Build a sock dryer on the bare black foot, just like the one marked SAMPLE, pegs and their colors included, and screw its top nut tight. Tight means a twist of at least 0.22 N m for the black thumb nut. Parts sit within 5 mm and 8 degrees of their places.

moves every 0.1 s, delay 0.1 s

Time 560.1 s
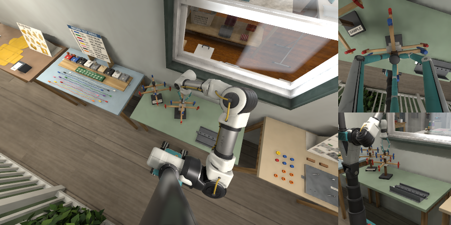C567 R530713367500600499578499438032t500477698i518512699m482510699e563589298

R498499500500449500500
R498499500500436501500t500502500i499498500e531518505
R499499499500428501500
R499499499500425501500i499497499e534523506
R499499499500424500500
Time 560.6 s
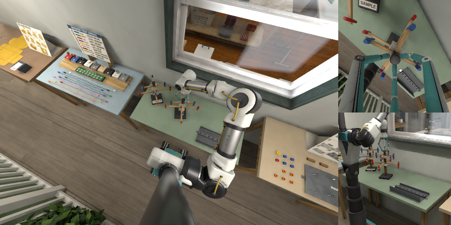C567 R529712367500600499600500505033t500478698i519513700m481511699e572594300

R499500499500423500500e529525506
R498500500500423500500
R498499500500423500500e524526506
R499499500500423500500i498498500m501499500
R499499500500423500500e519523504
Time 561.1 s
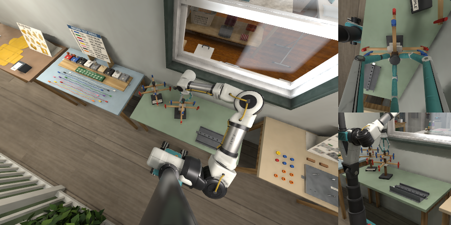C567 R529713367500600500547500588033t500478698i519512699m480511699e583603302

R499499499499423500500m502499499
R498499499499423500500e515523504
R498499499499423500500
R498500499500423500500i499499499e513522503
R499500499500423500500m503500500
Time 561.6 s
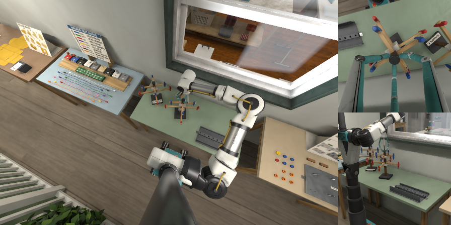C567 R529712367501600500449501586032t500478698i518511699m480510699e589612304

R499499499500423500500e511519502
R498499499499422500500i499500500
R498499500499422500500m503500499e507518503
R498499500499423500500i500500501
R499499500500423500500i501500500e507517502
